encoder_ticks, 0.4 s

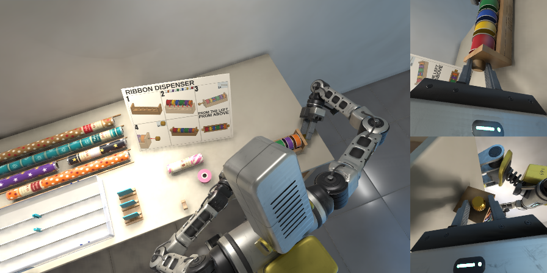R joints 60 76 -78 71 -46 115 118, 285 -407 60, -55 69 -46, -55 11 83, 43. L joints 24 25 -68 125 8 -38 134, 336 -116 59, 46 -85 -28, -40 8 -91, 28. Torso joints 338. Base. Camera 33 197 1145, 40 -21 -90, -53 -85 -4
2732,2913,1155,2861,1526,3362,3391,43,2325,2331,1278,3471,2134,1617,3575,28,338,0,0,2048

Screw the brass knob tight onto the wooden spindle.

2732,2950,1166,2915,1513,3311,3368,41,2323,2332,1281,3472,2131,1620,3576,18,338,0,0,2048
